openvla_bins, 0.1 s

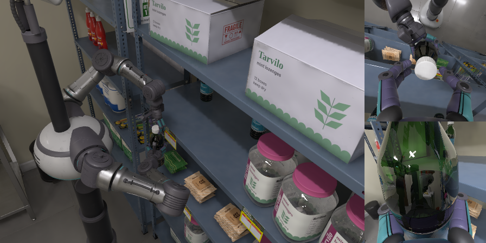R -97 90 1213, 16 -55 82, 99 10 -12, 34, tips 0 -27 96, 8 19 96, -8 19 96. L -100 26 1136, -1 79 61, -69 -45 57, 41, tips 0 27 96, 8 -26 97, -8 -26 97. Camera 837, 1 -79 -61

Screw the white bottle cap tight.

128 128 128 128 128 128 61 128 128 128 128 128 128 128 128 128 128 128 129 128 93 102 128 128 128 128 128 128 128 128 128 128
